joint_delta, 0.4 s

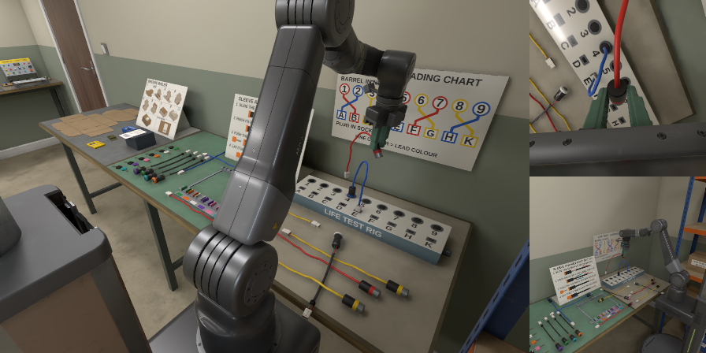R joints -4 40 61 4 74 -64, 662 -11 257, 7 7 -99, 92 -40 3, 22. Torso joints 466. Base. Camera -144 -256 605, 65 56 -51, 64 -76 -2

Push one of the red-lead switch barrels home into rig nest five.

R566523579684358346478 B500500500
